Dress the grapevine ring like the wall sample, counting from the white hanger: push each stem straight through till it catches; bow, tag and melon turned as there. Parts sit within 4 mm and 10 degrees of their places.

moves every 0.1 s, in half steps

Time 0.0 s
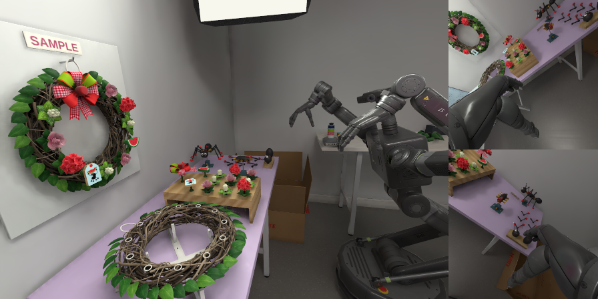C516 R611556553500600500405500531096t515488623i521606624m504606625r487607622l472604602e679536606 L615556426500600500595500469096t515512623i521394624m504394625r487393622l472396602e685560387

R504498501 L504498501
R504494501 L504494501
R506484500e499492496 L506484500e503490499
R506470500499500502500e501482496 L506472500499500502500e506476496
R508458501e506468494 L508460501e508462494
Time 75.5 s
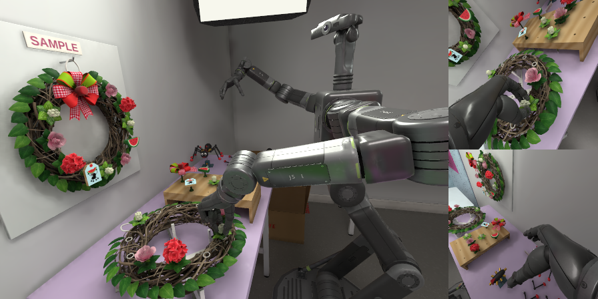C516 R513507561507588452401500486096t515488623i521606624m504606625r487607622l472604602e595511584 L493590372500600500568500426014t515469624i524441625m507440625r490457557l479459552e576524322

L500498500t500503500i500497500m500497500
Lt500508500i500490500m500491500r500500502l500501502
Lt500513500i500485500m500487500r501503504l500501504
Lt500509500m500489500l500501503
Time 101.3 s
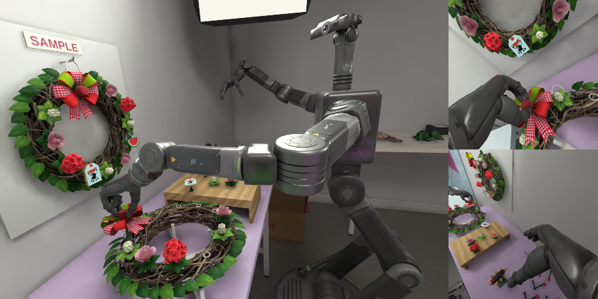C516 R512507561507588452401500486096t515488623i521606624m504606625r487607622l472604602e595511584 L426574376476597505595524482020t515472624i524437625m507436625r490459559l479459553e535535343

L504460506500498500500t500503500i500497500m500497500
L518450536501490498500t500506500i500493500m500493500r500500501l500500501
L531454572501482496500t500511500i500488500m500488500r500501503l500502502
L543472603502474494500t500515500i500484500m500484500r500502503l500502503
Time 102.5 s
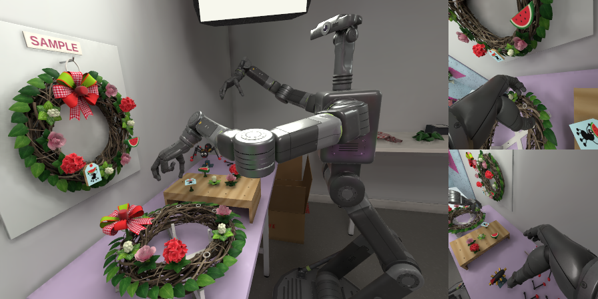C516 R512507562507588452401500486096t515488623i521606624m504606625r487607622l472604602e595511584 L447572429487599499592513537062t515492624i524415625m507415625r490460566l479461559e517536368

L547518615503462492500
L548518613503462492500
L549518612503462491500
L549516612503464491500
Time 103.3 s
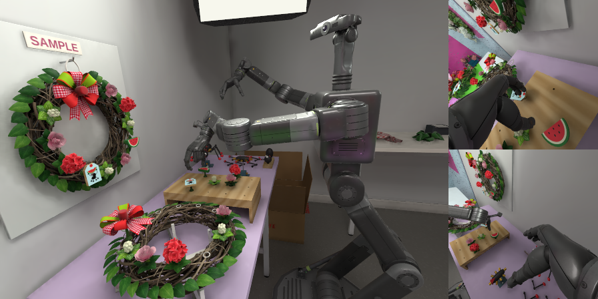C516 R512507562507588452401500486096t515488623i521606624m504606625r487607622l472604602e595511584 L464579472497600498567503574062t515492624i524415625m507415625r490460566l479461559e510536418

L546518602502474494500e539464629
L534514579501482496500e539472602
L522510552503488499500e532488574
L511506523
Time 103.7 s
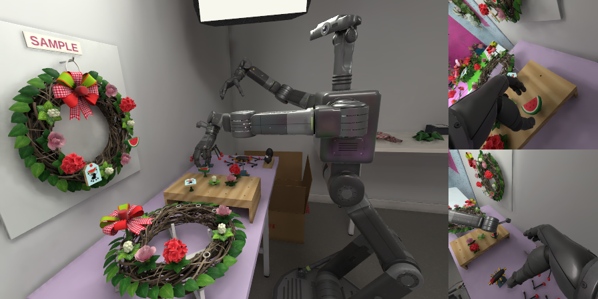C516 R513507562507588452401500486096t515488623i521606624m504606625r487607622l472604602e595511584 L470582489500600499555501583062t515492624i524415625m507415625r490460566l479461559e517530438

hold
hold
hold
hold
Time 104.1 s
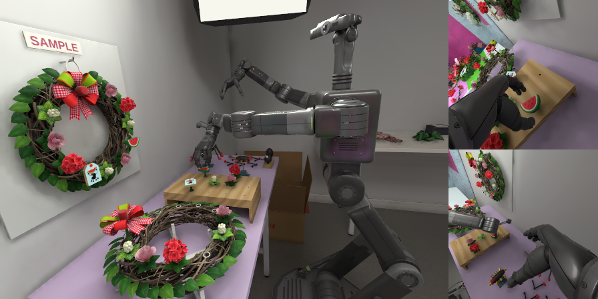C516 R512507562507588452401500486096t515488623i521606624m504606625r487607622l472604602e595511584 L471583490500600500555500584062t515492624i524415625m507415625r490460566l479461559e518531440

L501512498t500494500i500506500m499506500
L501526498500498500500t500488500i500512500m499511500
L501538496t500488500i500513500m500512500
L501536496t500489500i500511500m500511500
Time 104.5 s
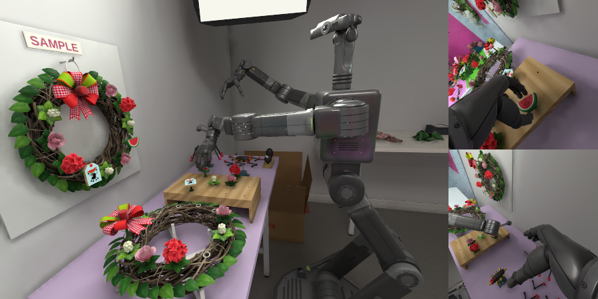C516 R513507562507588452401500486096t515488623i521606624m504606625r487607622l472604602e595511584 L471589491500600500554500584038t515481624i524428625m506427625r490460566l479461559e518533441

L499522496t500492500i500504500m500505500
L501508498t500498500i500503500m500504500
Lt500501500i499501500m500501500
Lt500496499i499503500m500503499r500500499l500499499
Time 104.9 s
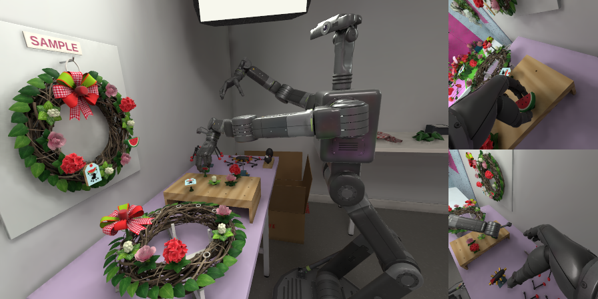C516 R513507562507588452401500486096t515488623i521606624m504606625r487607622l472604602e595511584 L470591491500600500554500584033t515478625i524431625m506431625r490460566l479461559e519535441

Lt501491498i499504499m500504498r500500497l501500497
Ll501500497
Lt501490498i500505499m500505499r500500497l501500497
Lt500491498r500500497l501500497
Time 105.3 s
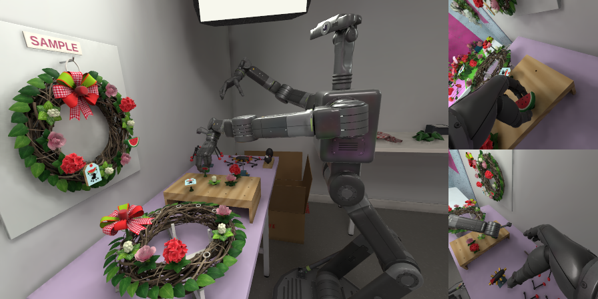C516 R512507562507588452401500486096t515488623i521606624m504606625r487607622l472604602e595511584 L470591491500600500554500584030t515476624i524432625m506431625r490460562l479461556e519535441

Lr500500497
L501498496r500500497l500500498
hold
Lr499499497l500499498
hold
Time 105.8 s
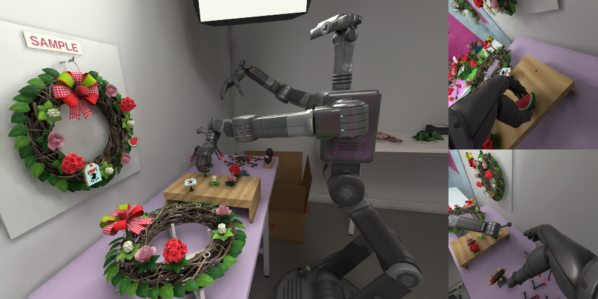C516 R512507562507588452401500486096t515488623i521606624m504606625r487607622l472604602e595511584 L470591491500600500554500584030t515476624i524432625m506431625r490460559l479461553e519535441

L501490496
L501474496r500499499l500499499
L501444496
L503414497
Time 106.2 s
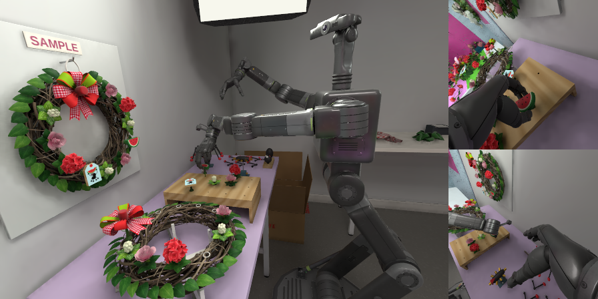C516 R512507562507588452401500486096t515488623i521606624m504606625r487607622l472604602e595511584 L470584490500600500554500584030t515476624i524432625m506431625r490459557l479459551e518533440

L503392497500504500500r500499499l500499499e497438497
L502384494500512500500e494424487
L505392474502522501500e481420456
L509414442502532501500e469416409
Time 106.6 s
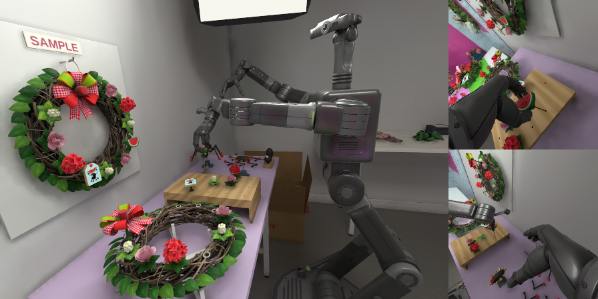C516 R513507562507588452401500486096t515488623i521606624m504606625r487607622l472604602e595511584 L471563488499600500562500578030t515476624i524432625m506431625r490458556l478458551e516519436

L515450412500538500500e467428375
L517470400500542500500e478428366
L520486403501542498500e489446372
L520494410499540497500e497468379
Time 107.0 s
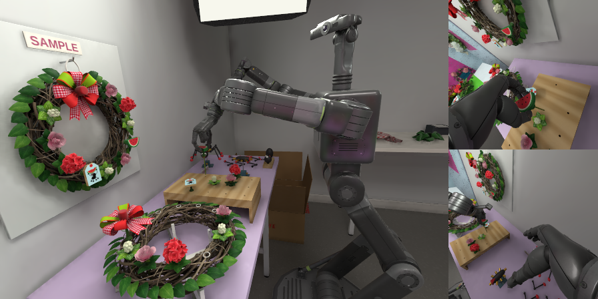C516 R512507561507588452401500486096t515488623i521606624m504606625r487607622l472604602e595511584 L474558470499600501581500558030t515476624i524432625m506431625r490458556l478458551e512506410

L519494413499540497500e502484382
L518496415500540500500
L516496415500540500500
L516496415500540500500
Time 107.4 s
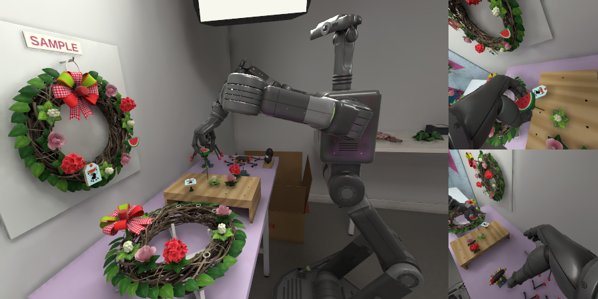C516 R513507562507588452401500486096t515488623i521606624m504606625r487607622l472604602e595511584 L478558454500600500594500534030t515476624i524432625m506431625r490458556l478458551e514504386

L517496413501542498500
L517494413501542498500
L517494413500540500500
L516494410500540500500
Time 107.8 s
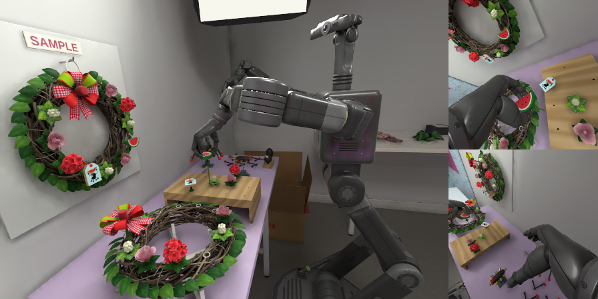C516 R512507562507588452401500486096t515488623i521606624m504606625r487607622l472604602e595511584 L481557439500600500600500510030t515476624i524432625m506431625r490458556l478458551e521508363

L517496406500540500500
L518496403500540500500
L520498397500540500500
L520500393500538500500
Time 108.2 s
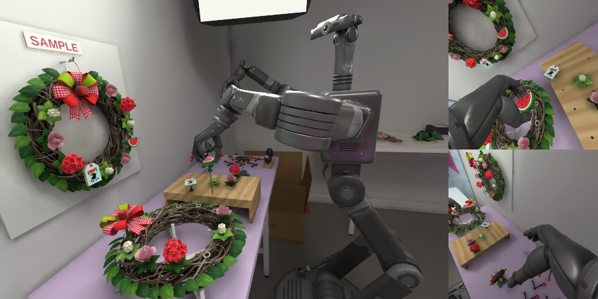C516 R512507562507588452401500486096t515488623i521606624m504606625r487607622l472604602e595511584 L484557421500600501598500483030t515476624i524432625m506431625r490458556l478458551e537515342

L518506405500530500500
L513512430500516500500
L508512465t502491498r499499500
L504506487
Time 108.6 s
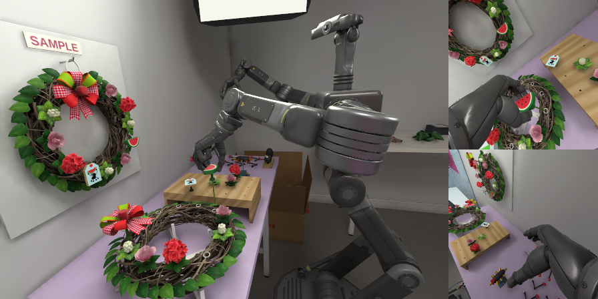C516 R513507561507588452401500486096t515488623i521606624m504606625r487607622l472604602e595511584 L487559406500600501595500469030t516476624i524432625m506431625r490458556l478458551e550522331

hold
hold
hold
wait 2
L501500503
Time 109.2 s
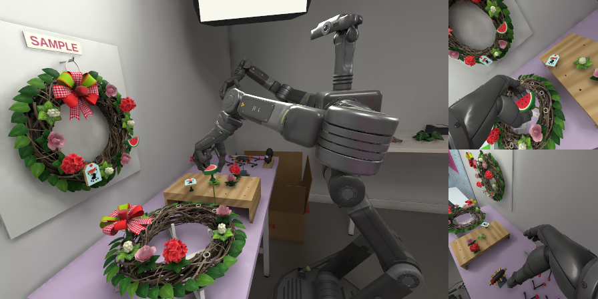C516 R512507561507588452401500486096t515488623i521606624m504606625r487607622l472604602e595511584 L487559406500600501595500470030t516476624i524432625m506432625r489457556l478458550e551522331

Lt500491499
hold
hold
hold
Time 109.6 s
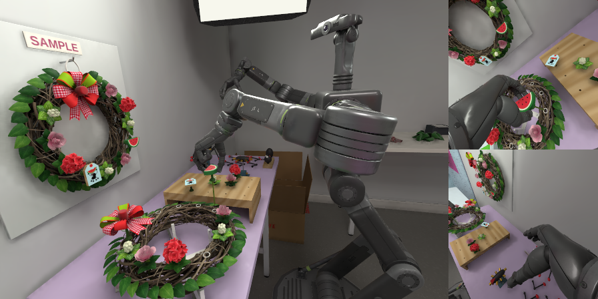C516 R512507561507588452401500486096t515488623i521606624m504606625r487607622l472604602e595511584 L487559406500600500595500470030t516477624i524432625m506432625r489457556l478458550e551522331

L499502497
L495506496
L497512497
L499514497
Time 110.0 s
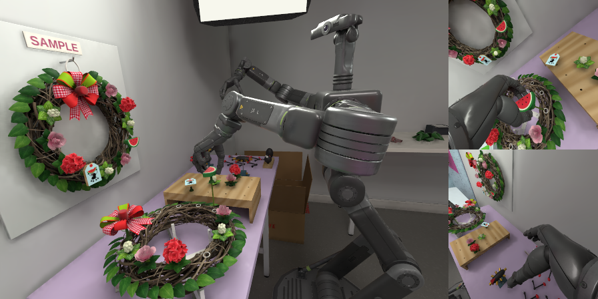C516 R512507561507588452401500486096t515488623i521606624m504606625r487607622l472604602e595511584 L486560406500600500595500470030t516477624i524432625m506432625r489457556l478458550e551522331

L503522499
L502530501
L502544501
L502554501
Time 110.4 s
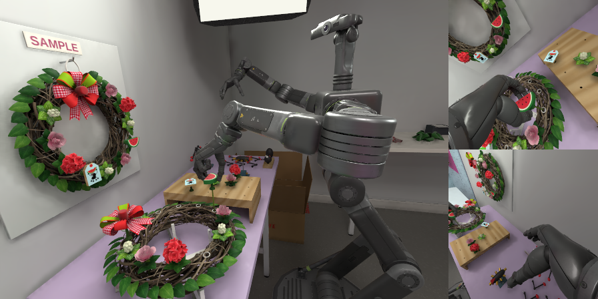C516 R513507561507588452401500486096t515488623i521606624m504606625r487607622l472604602e595511584 L486568406500600500595500470030t516477624i524432625m506432625r489457556l478458550e551523331

L502564501
L502566501
L502562501
L502552501t499491498
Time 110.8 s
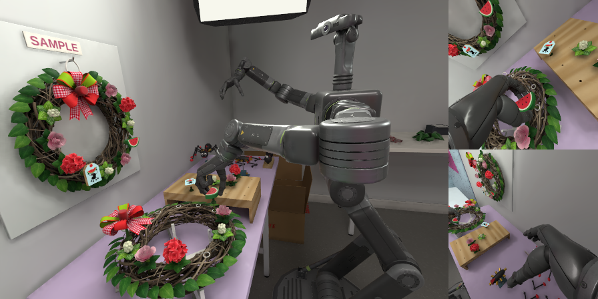C516 R512507561507588452401500486096t515488623i521606624m504606625r487607622l472604602e595511584 L486579406500600500595500470030t516477624i524432625m506432625r489457556l478458550e551526330

L502540501
L502528501
L502514501
hold
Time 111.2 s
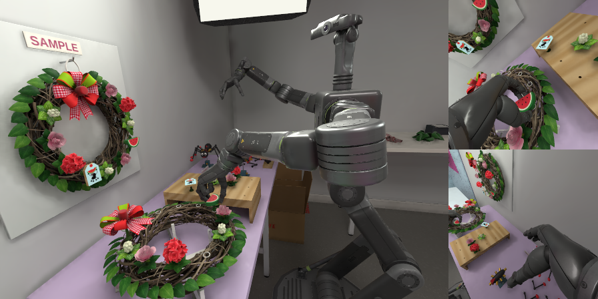C516 R512507561507588452401500486096t515488623i521606624m504606625r487607622l472604602e595511584 L486586406500600501595500470030t515477624i524432625m506431625r489457556l478458550e550527331

L500498500500502500500
hold
hold
L503498499
L503500499t502485496i499507498m499508497l500500501
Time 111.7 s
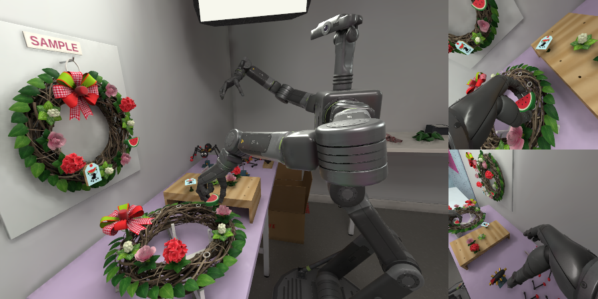C516 R512507561507588452401500486096t515488623i521606624m504606625r487607622l472604602e595511584 L486586406500600500595500469030t515477624i524432625m506431625r489457556l478458551e550527331

L503504499t502480494i499510497m499510496
L502508501t502480494
L502510501t502479495i499510498m500511497
L501512498l501500500
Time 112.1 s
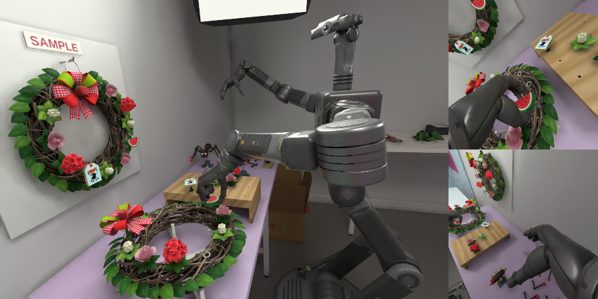C516 R513507562507588452401500486096t515488623i521606624m504606625r487607622l472604602e595511584 L486587406500600501595500469029t515476624i524433625m506432625r489457556l478458551e550527331

L501514498
L500498500500500500500
L501498498
hold
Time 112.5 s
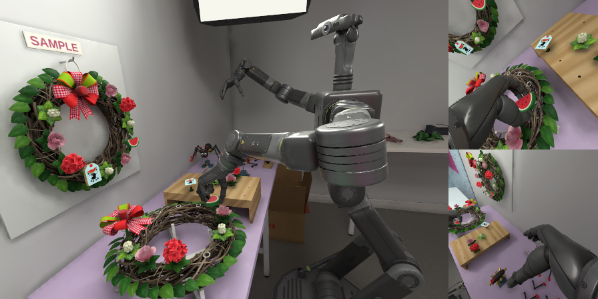C516 R513507562507588452401500486096t515488623i521606624m504606625r487607622l472604602e595511584 L486587406500600501595500469029t515476624i524433625m506432625r489457556l478458551e550527331

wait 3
Lt501484496i499508498m499508497
L501498498t500494499i500503499m500503499
Lt500501500i500499500m500499500
Lt500501500i500499500m500499500
Lt500502500i500498500m500498500
Lt500502500i500498500m500498500
Lt500505500i500494500m500494500r500501501l500501501
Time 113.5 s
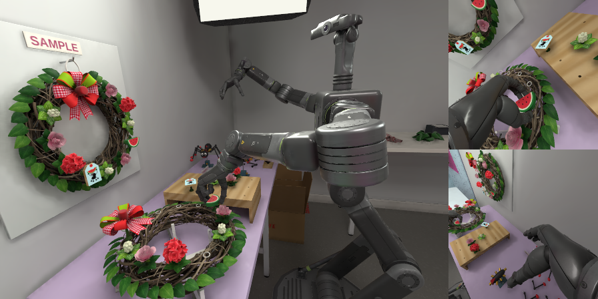C516 R512507561507588452401500486096t515488623i521606624m504606625r487607622l472604602e595511584 L486587406500600501595500469035t515480625i524430625m506429626r489457556l478458551e550527331

Lt500507500i500491500m500492500r500502504l500500503
Lt500505500l501502505
Lt500502500i499497500r501502504l500501503
Lr501501505l501502504
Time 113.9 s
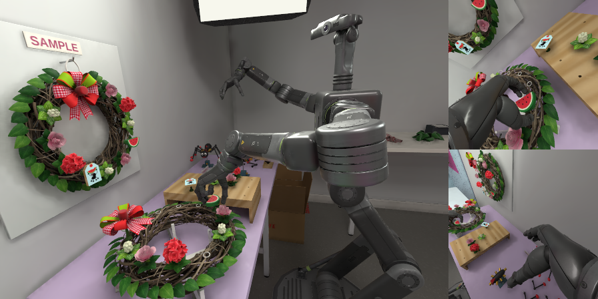C516 R512507561507588452401500486096t515488623i521606624m504606625r487607622l472604602e595511584 L486587406500600501595500469048t515485625i524422626m506422626r490460561l478460556e550527331

Ll501501504
Lr500499503l501501503
L502496501r500500502
L502492501l500500501
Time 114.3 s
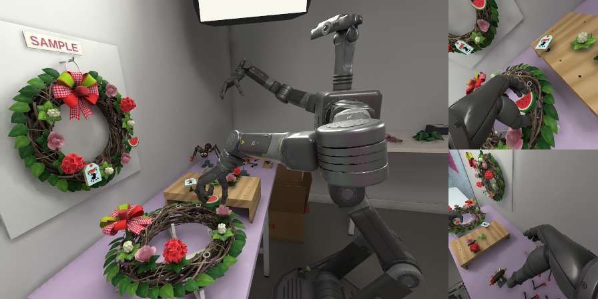C516 R512507561507588452401500486096t515488623i521606624m504606625r487607622l472604602e595511584 L486587406500600501595500469048t515485625i523422626m506422626r490460565l479461559e550527331

L502478501
L501464504
L499452534500508500500
L498452569498518499500
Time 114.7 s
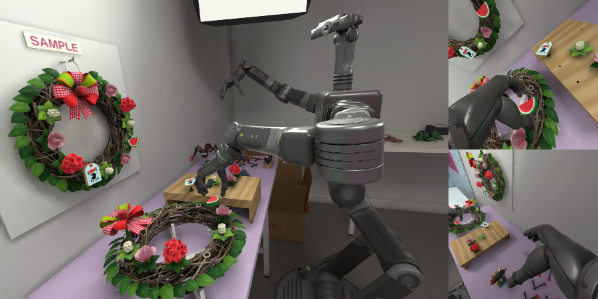C516 R513507561507588452401500486096t515488623i521606624m504606625r487607622l472604602e595511584 L486580410500600501594500466048t515485625i523422626m506422626r490460566l479461560e549526331

L496468600498526499500
L495492614500528500500
L497508621500530500500e417488575
L497514620500532500500e422490581
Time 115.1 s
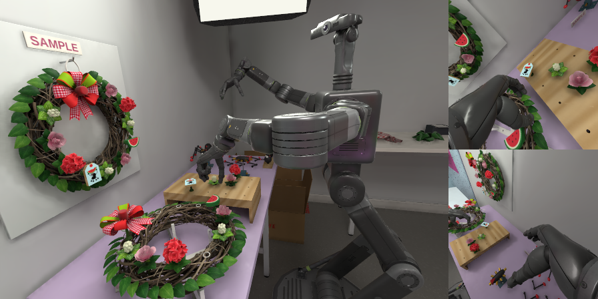C516 R512507562507588452401500486096t515488623i521606624m504606625r487607622l472604602e595511584 L485578429500600500587500451048t515485625i523422626m506422626r490460566l479461560e534524343

L496512619500532500500e430492582
L496514617502530501500e434500588
L497514615502528501500e442502590
L497512609502526501500
